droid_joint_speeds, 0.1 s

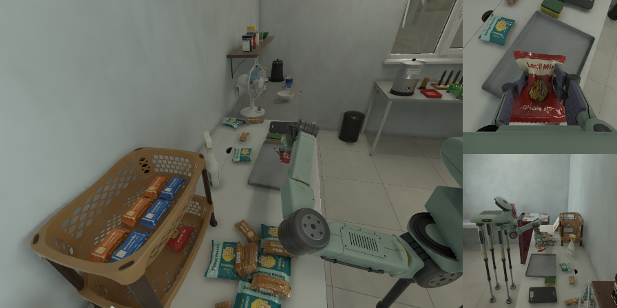R joints -20 109 69 109 83 65 -32, 608 -415 1069, 23 -61 -76, -91 -40 5, 52. Torso joints 619. Base. Camera 604 429 1627, 26 -79 -56, -96 -26 -7

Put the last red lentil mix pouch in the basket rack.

[-0.46, -0.05, -0.38, 0.43, 0.16, 0.48, -0.70, 0.57, 0.012, 0.000, 0.000, 0.00]
